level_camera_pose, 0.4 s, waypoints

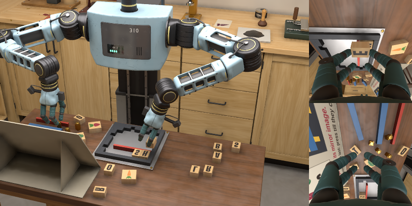R -376 866 1322, 0 100 0, 28 0 96, 15, tips 19 -16 131, 19 16 131, -19 16 131, -19 -16 131. L -25 899 1251, -31 94 9, -27 0 -96, 36, tips 19 25 131, 19 -27 131, -19 -18 129, -19 18 129. Base. Camera 991, 0 51 86, 100 0 0
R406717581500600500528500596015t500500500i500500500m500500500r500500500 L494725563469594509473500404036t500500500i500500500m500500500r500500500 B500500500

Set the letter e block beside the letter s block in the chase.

Rr500501500 L473729564468594510472500404020t500492499i500514497m500504499r500496499
